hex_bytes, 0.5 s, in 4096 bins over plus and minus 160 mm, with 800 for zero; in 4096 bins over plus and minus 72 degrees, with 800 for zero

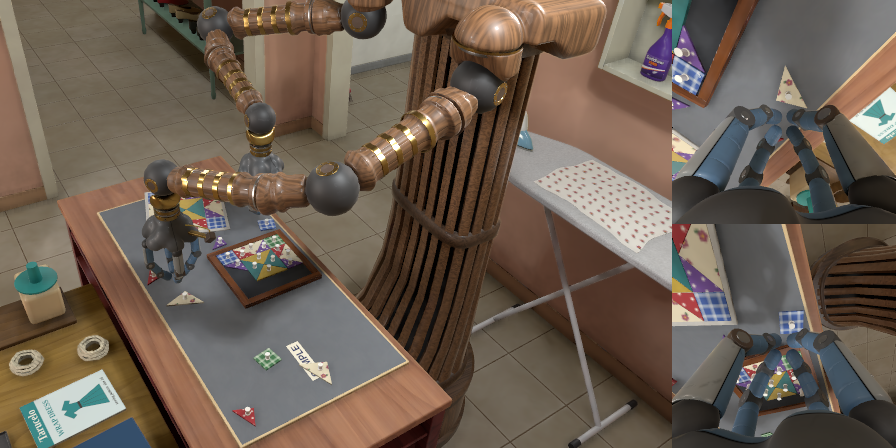R -151 1106 1519, 0 100 0, 86 0 -52, 17, tips 0 -19 178, 19 0 179, 0 18 179, -18 0 179. L -342 1109 1225, 1 100 0, 44 -1 -90, 17, tips 0 19 179, 18 0 179, 0 -18 179, -18 0 179. Base. Camera 2078, 3 61 79, 100 -6 0

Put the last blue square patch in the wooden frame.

8158357F77FF8007EDE9B8008008008008008008008008008008008007E47DD7DC800800800E8F800800800800800800800800800800800800800800800
